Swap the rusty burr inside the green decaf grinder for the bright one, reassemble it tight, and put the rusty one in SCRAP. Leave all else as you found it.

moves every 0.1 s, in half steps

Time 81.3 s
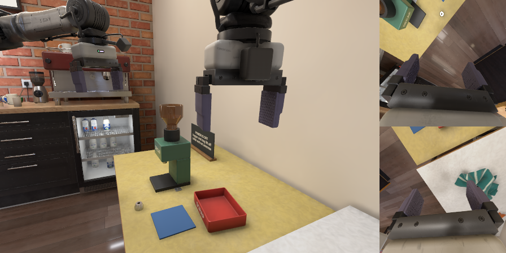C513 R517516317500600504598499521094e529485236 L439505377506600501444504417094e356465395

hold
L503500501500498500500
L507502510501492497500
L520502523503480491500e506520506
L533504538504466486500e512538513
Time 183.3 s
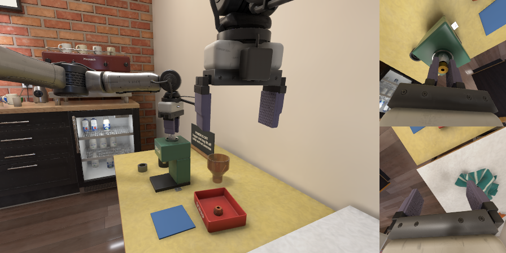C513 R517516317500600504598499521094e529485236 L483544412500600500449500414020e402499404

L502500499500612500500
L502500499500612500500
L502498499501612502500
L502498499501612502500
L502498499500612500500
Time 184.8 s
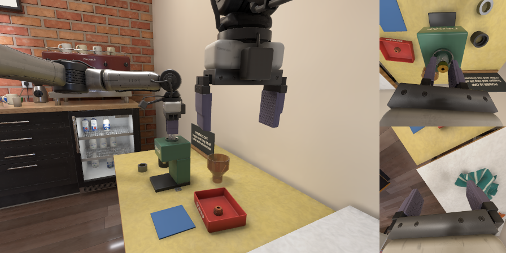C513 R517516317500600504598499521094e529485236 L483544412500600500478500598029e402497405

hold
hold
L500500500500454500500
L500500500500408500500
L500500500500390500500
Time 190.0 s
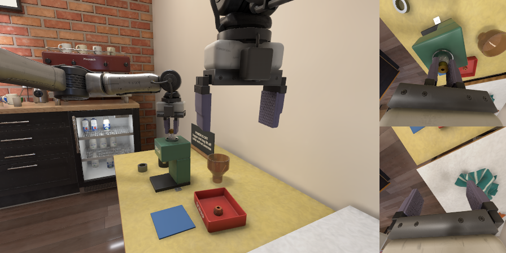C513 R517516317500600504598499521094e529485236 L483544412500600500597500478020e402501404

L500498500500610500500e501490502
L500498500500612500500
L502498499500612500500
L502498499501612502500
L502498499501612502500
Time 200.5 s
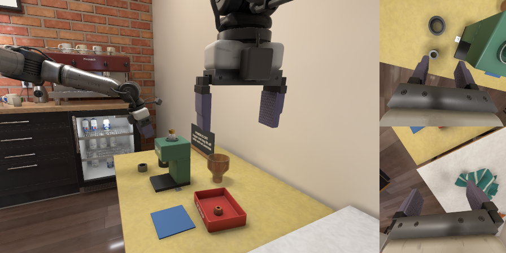C513 R517516317500600504598499521094e529485236 L455553432527595518556500417056e368487402

L488550510507466489500
L488548510508466491500
L487548511508464493500
L488550510508464493500
L488550510508466493500
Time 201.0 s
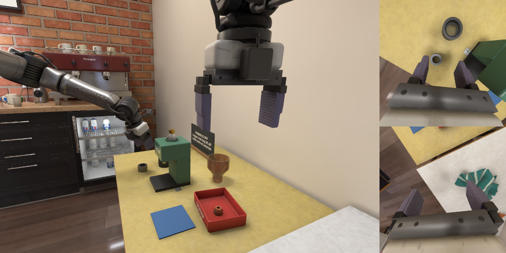C513 R517516317500600504598499521094e529485236 L452567435525591534580500440056e368490402

L487550511510466493500
L487550511510466493500
L487546511507474496500
L488540508504482499500
L495524504
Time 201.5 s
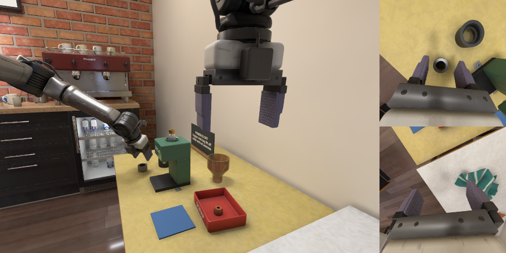C513 R517516317500600504598499521094e529485236 L449579438519587545592500461056e372495402

hold
L500500500
hold
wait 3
L501512502
L503526501e513508502
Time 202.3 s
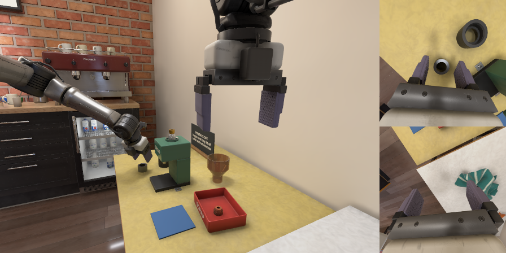C513 R517516317500600504598499521094e529485236 L449581438519587545592500461056e372497402

L502536499
L502536499502500499460
L499532498500500500460
L497524499500500500460
L498512501
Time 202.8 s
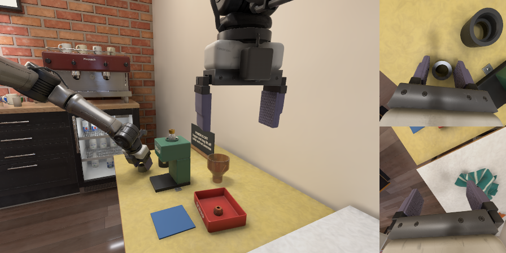C513 R517516317500600504598499521094e529485236 L449589438520587545592500461049e376500402

L500504500500500500460
L500500500500500500460
L500500500500500500490
L500500500500500500490
L500500500500500500490
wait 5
L500480500
L502458499
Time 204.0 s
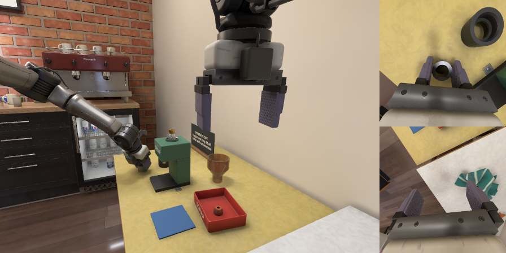C513 R517516317500600504598499521094e529485236 L449588438520587546592500461040e375500402

L508432498500504500500
L513410494500508500500
L516398491500510500500
L522394489500512500500
L523394486500512500500
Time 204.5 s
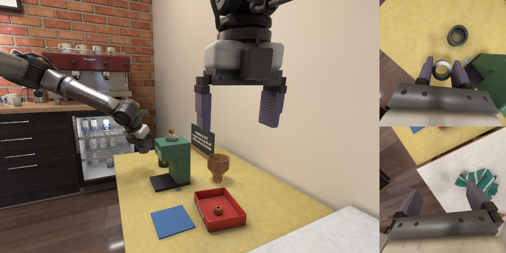C513 R517516317500600504598499521094e529485236 L453564436523587544589500454040e369490402

L525394486500512500500
L525394486500512500500
L532396482500512500500
L545408471500512500500
L561426462500512500500
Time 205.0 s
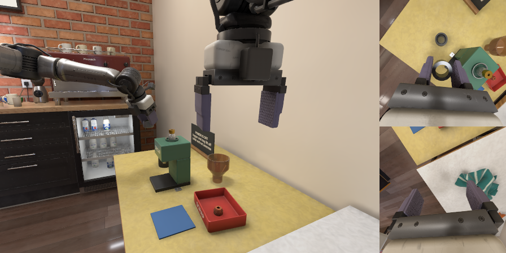C513 R517516317500600504598499521094e529485236 L461536430528587541583500444040e368486402

L579450450500512500500
L588472445500512500500e574530516
L586492446500512500500
L573506454500510500500
L547528468500506500500
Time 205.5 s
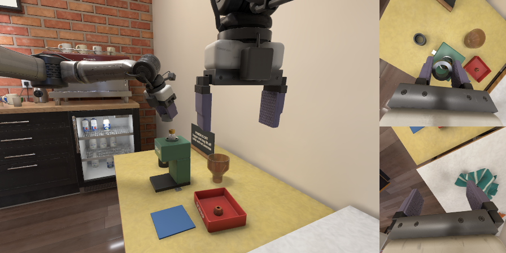C513 R517516317500600504598499521094e529485236 L482529416532587538576500435040e386493405

L522536485
L505526496499502498500
hold
hold
hold
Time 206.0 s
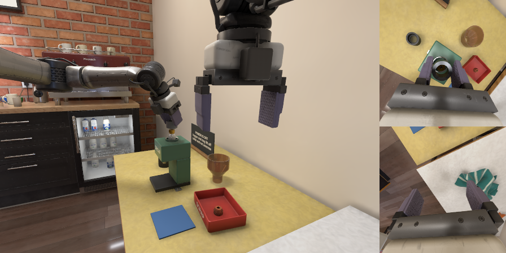C513 R517516317500600504598499521094e529485236 L485535415533587537575500434040e388496405

hold
hold
hold
L500512500
L499526498
L499536498
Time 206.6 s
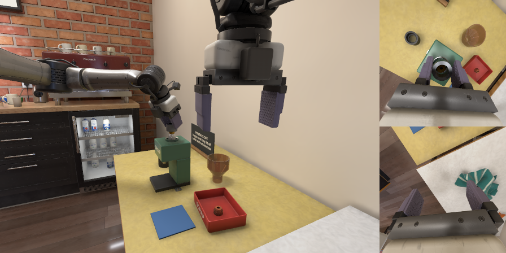C513 R517516317500600504598499521094e529485236 L485538414533587537575500434040e388496405

L500536500
L500532500
L500526500
L500522500
L500518500
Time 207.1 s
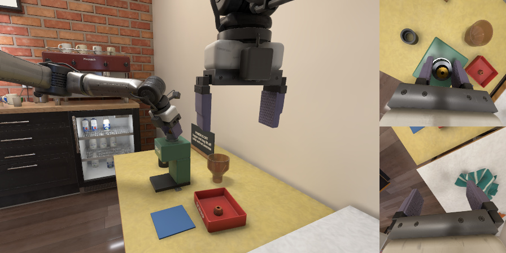C513 R517516317500600504598499521094e529485236 L485546414533587537575500434040e388499404

hold
hold
L500502500500500500516
hold
hold
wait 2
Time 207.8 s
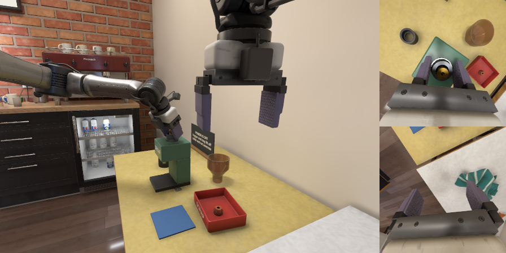C513 R517516317500600504598499521094e529485236 L485547414533587537575500434052e389499404

hold
hold
hold
L500480500
L500458500501500502517
L499438503499496503500
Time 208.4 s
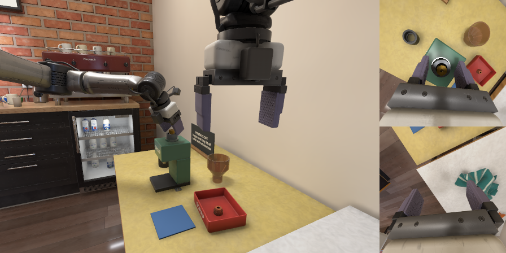C513 R517516317500600504598499521094e529485236 L485541414532587537575500434056e389498404

L497434509499490503500
L490450522495480504500
L484476535491470505500
L482494541491464505500
L480502544491462505500
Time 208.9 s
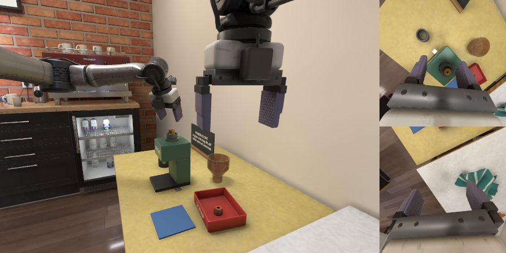C513 R517516317500600504598499521094e529485236 L481532422520590538589500455068e390496405

L480510544491464505500
L482516541490464503500
L483522539490464503500
L484526536490464503500
L485530532490464501500
